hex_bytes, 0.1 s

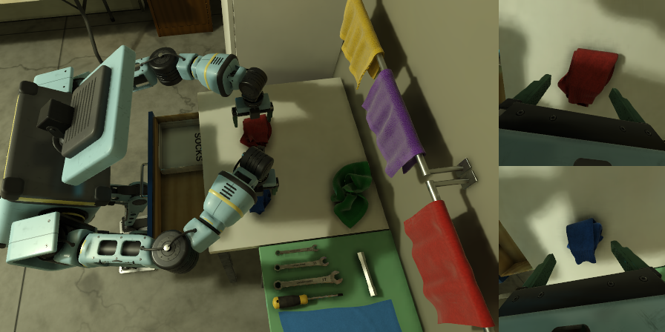R 12 1011 407, 0 100 -1, 100 0 8, 104. L 1 1013 686, -1 100 1, 98 1 19, 110. Base. Camera 1212, -1 90 45, 100 1 0

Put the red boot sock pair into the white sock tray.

8178198488008008000E37FA82C841800800800000800800800
